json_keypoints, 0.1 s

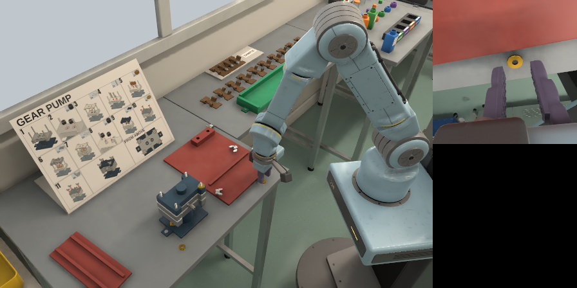R 412 -62 27, 0 0 -100, -74 -67 0, 26. Base. Camera 641 688 884, -9 -73 -68, -99 12 0
{"arm": {"points": [411.4, -61.6, 146.7, 428.8, -46.3, 26.7, 394.5, -77.4, 26.7]}, "base": [0.0, 0.0, 0.000]}

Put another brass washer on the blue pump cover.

{"arm": {"points": [411.4, -62.6, 134.7, 428.8, -47.3, 14.7, 394.4, -78.4, 14.7]}, "base": [-0.1, 0.0, 0.000]}
